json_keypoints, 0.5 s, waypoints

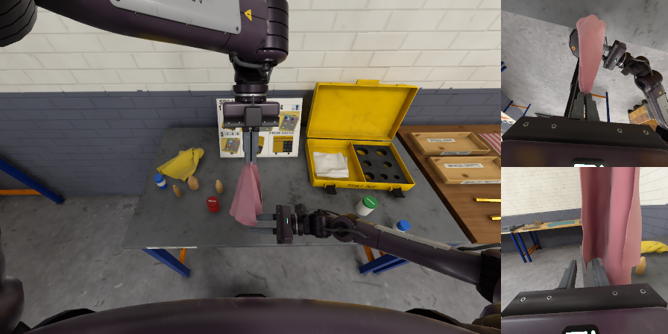R 374 -12 194, 6 99 -14, 100 -6 0, 28. L 415 -2 470, -50 0 -86, 12 -99 -7, 3. Base. Head 0 52. Camera 132 -2 798, 62 0 -79, 0 -100 0
{"right": {"points": [366.8, -130.4, 211.3, 350.2, -10.4, 194.0, 398.4, -13.5, 193.8]}, "left": {"points": [475.3, -2.1, 573.8, 416.2, -12.9, 469.3, 413.5, 9.5, 470.9]}, "base": [0.0, 0.0, 0.000], "head": [0.000, 0.899]}

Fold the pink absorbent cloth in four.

{"right": {"points": [366.2, -122.1, 210.8, 351.3, -2.2, 193.3, 396.5, -5.1, 193.1]}, "left": {"points": [475.4, -2.1, 573.7, 416.4, -14.1, 469.2, 413.4, 10.7, 471.0]}, "base": [0.1, -0.2, 0.000]}
